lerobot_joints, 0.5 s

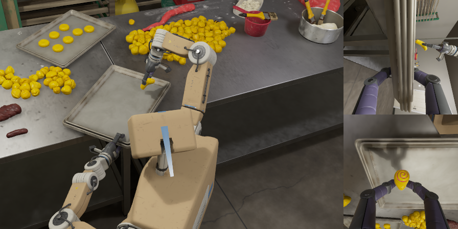R joints 4 132 -15 89 -57 39 16, 339 -615 102, 24 -2 -97, 7 100 -1, 17, tips 0 -17 145, 0 17 146. L joints 68 -12 -89 73 -12 0 -117, 322 -307 9, -2 -98 -21, 0 -21 98, 14, tips 0 16 145, 0 -14 145. Torso joints 353. Camera -194 750 1304, 20 -69 -69, -94 -34 7
{"right_j1.pos": 3.6, "right_j2.pos": 131.5, "right_j3.pos": -14.8, "right_j4.pos": 89.0, "right_j5.pos": -56.6, "right_j6.pos": 38.8, "right_j7.pos": 15.5, "right_grip.pos": 14, "right_thumb_x.pos": 0.0, "right_thumb_y.pos": -17.2, "right_thumb_z.pos": 145.3, "right_index_x.pos": 0.0, "right_index_y.pos": 16.5, "right_index_z.pos": 145.9, "left_j1.pos": 68.1, "left_j2.pos": -12.3, "left_j3.pos": -89.3, "left_j4.pos": 73.3, "left_j5.pos": -11.8, "left_j6.pos": 0.0, "left_j7.pos": -117.3, "left_grip.pos": 11, "left_thumb_x.pos": 0.0, "left_thumb_y.pos": 15.8, "left_thumb_z.pos": 145.4, "left_index_x.pos": 0.0, "left_index_y.pos": -14.3, "left_index_z.pos": 145.5, "t1.pos": 353.4}

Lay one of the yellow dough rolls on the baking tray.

{"right_j1.pos": -5.3, "right_j2.pos": 130.3, "right_j3.pos": -3.1, "right_j4.pos": 96.7, "right_j5.pos": -52.8, "right_j6.pos": 32.3, "right_j7.pos": 26.3, "right_grip.pos": 11, "right_thumb_x.pos": 0.0, "right_thumb_y.pos": -15.9, "right_thumb_z.pos": 144.6, "right_index_x.pos": 0.0, "right_index_y.pos": 14.9, "right_index_z.pos": 145.1, "left_j1.pos": 68.1, "left_j2.pos": -12.4, "left_j3.pos": -89.4, "left_j4.pos": 73.3, "left_j5.pos": -11.9, "left_j6.pos": -0.1, "left_j7.pos": -117.3, "left_grip.pos": 0, "left_thumb_x.pos": 0.0, "left_thumb_y.pos": 6.9, "left_thumb_z.pos": 141.6, "left_index_x.pos": 0.0, "left_index_y.pos": -6.0, "left_index_z.pos": 141.8, "t1.pos": 353.4}
